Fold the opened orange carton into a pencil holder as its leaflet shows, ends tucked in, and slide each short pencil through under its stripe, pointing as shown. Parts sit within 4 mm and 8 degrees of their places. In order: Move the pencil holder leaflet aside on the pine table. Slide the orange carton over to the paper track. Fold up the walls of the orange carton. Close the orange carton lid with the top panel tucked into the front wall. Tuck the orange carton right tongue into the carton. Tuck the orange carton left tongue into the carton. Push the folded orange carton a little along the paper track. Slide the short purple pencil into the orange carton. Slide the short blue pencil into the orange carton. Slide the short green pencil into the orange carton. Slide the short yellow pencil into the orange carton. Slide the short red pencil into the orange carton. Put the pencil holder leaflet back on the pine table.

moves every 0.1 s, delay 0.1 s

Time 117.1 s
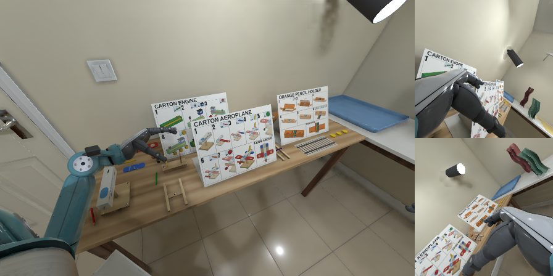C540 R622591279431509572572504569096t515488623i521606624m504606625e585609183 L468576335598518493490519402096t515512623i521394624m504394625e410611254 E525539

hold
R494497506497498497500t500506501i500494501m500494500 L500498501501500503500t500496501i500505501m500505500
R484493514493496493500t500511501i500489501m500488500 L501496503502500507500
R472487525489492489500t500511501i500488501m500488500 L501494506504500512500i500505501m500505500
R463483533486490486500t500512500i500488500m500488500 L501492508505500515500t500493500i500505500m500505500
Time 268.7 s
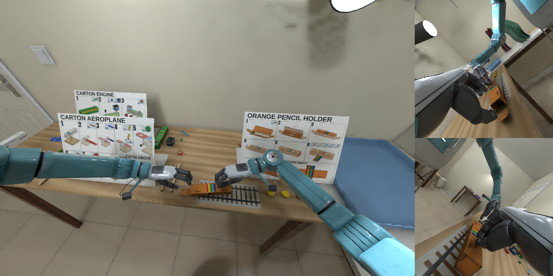C542 R513630325450587497413450494001t515539624i521555625m504555625e589596268 L474627323552585504415552495049t515485624i521421625m504421625e389552288 E503541

Rt499499500 L500510500
Rt499498500 L500509500
L500509500
L500507500
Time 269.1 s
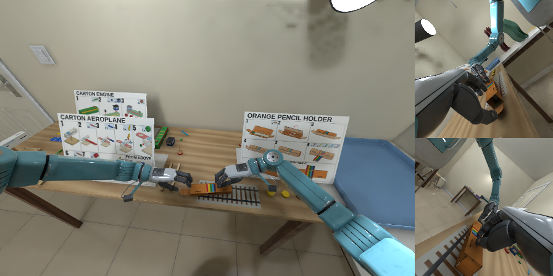C542 R513630325450587497413450494001t515539624i521555625m504555625e588596268 L474631323552585503415553495050t515486624i521421625m504421625e390555288 E503541

Rt500498500 L501507500
Rt500497500 L501506500
L501505500
Rt500497501 L501504501
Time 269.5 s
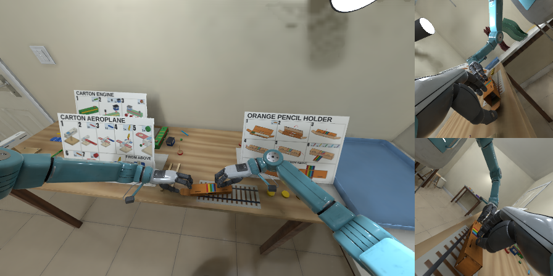C542 R513630325450587497413450494001t515539624i521555625m504555625e588596268 L474633323552585503415553495050t515486624i521421625m504421625e391557288 E503541

L502503500
L505502500
L509500501
L509497501
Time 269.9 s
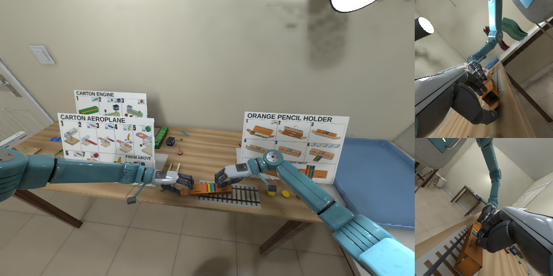C542 R513630325450587497413450494001t515539624i521555625m504555625e588596268 L476635323552585503415553495050t515486624i521421625m504421625e392558289 E503541

Rt499497501 L508494501
L507491501
L507491501
L507491500
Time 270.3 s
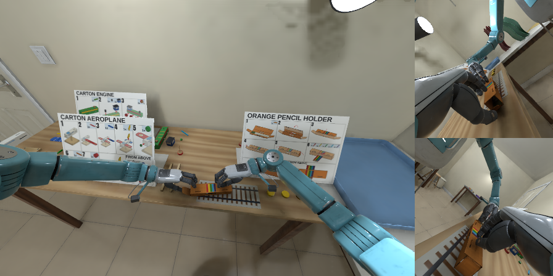C542 R513630325450587497413450494001t515539624i521555625m504555625e588596268 L479632324552585504415552495050t515486624i521421625m504421625e393557290 E503541

Rt500496501 L508492500
L509492501
L509493501
Rt499496502 L509493501
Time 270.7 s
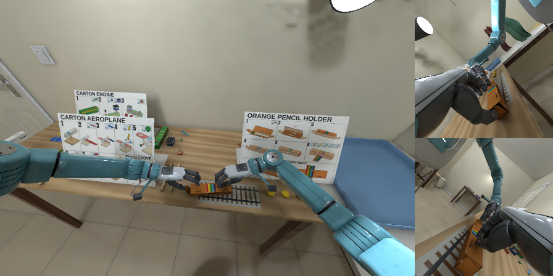C542 R513630325450587497413450494001t515539624i521555625m504555625e588596268 L483628324552585503415552495050t515486624i521421625m504421625e393555291 E503541

L510494501
L511495501
L510497500
L506499500
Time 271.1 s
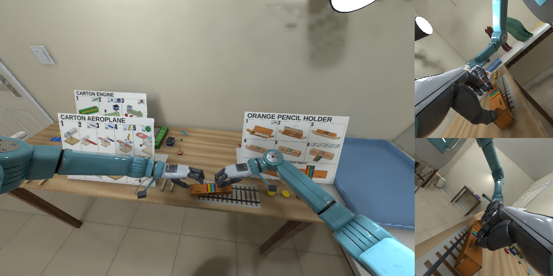C542 R513630325450587497413450494001t515539625i521555625m504555625e588596268 L487626324552585503415552495050t515486624i521421625m504421625e395554292 E503541

Rt499495501 L503500500
Rt499495500
hold
hold
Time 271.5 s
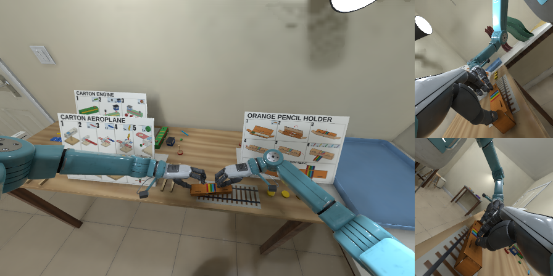C542 R513630325450587497413450494001t515539625i521555625m504555625e589596268 L488626324552585504415552495051t515487624i521421625m504421625e396554293 E503541

hold
Lt501498500
L498499500t501499500i500505500m500505500
L494496500500500502500t500499500
L489495500500500505500i500505500m500505500
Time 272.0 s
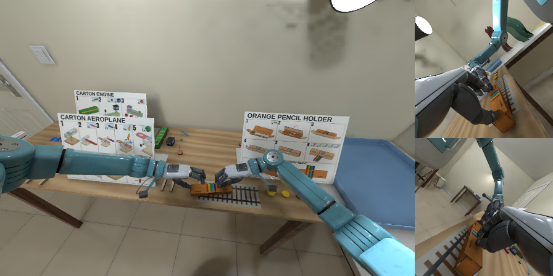C542 R513630325450587497413450494002t515538624i521555625m504555625e589596268 L487626324552585503415552495048t515486624i521423625m504423625e396554293 E503541

Rt500495501 L486496499499499507500i500505500m500505500
L485499498499500509500i500505500m500505500
L484501499499500510500i500505500m500505500
L484502499499500510500i500505500m500505500
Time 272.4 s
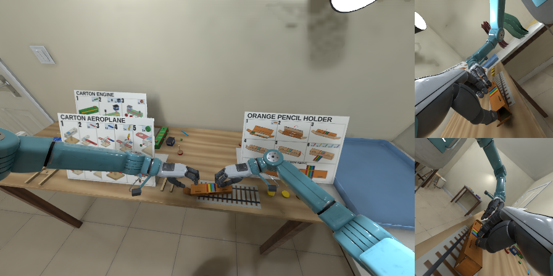C542 R513630325450587497413450494002t515538624i521555625m504555625e589596268 L481625323543590503410543495042t515486624i521429625m504429625e394548292 E503541

L484503498499500511500i500505500m500505500
L484503498499500511500i500505500m500505500
L484503499499500511500i500505500m500505500e504482502
L486503498499500510500i500505500m500505500e503486501
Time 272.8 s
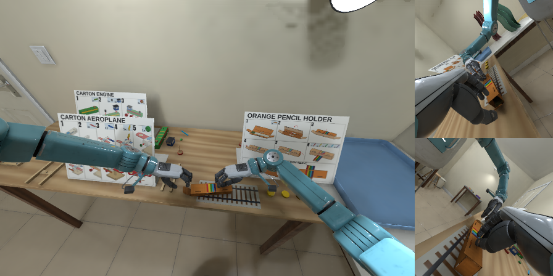C542 R513630325450587497413450494002t515538624i521555625m504555625e588596268 L474626323528596502404529494036t515486624i521435625m504435625e395539293 E503541

Rt499496502 L488503498500500508500i500505500m500505500
L491502499500500506500i500505500m500505500
L494501500499500504500i500505500m500505500
Lt500493500i500503499m500501499
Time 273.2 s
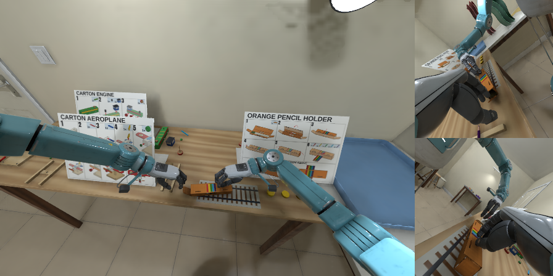C542 R513630325450587497413450494002t515538625i521555625m504555625e589596268 L469627322518598502402518494030t515486624i521441626m504441625e396534293 E503541

Lt501481498i500509497m500504498
Lt500493500i500501500m500502500
L500500500t500494500
Lt500497501m500500501
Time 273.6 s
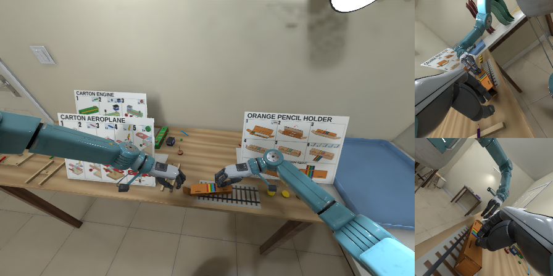C542 R513630325450587497413450494002t515538625i521555625m504555625e589596268 L468627322517598501402517494014t515474624i521447624m504445625e396533294 E503541

Rt500496500
Lt500494500
Lt500494500
Lt500494500
